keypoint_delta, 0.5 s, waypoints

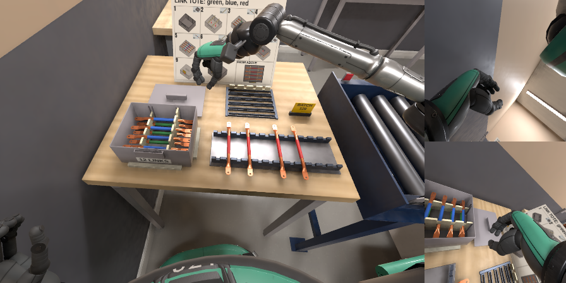R -16 318 444, -15 99 8, -81 -17 56, 15, tips 15 32 124, 24 62 125, 7 62 125, -10 40 66, -22 39 60. L -269 288 47, 33 -61 71, 89 46 -2, 21, tips 15 -29 124, 21 -64 126, 4 -65 125, -12 -65 122, -28 -67 110. Base. Head -10 49. Camera 481, 1 81 59, 100 -1 0

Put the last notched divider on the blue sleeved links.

R500499500538509474462493527t500459500i493542500m499482456r500500500l500500499 L499500499501502500502501500t500500500i500499500l500500500 B500500500
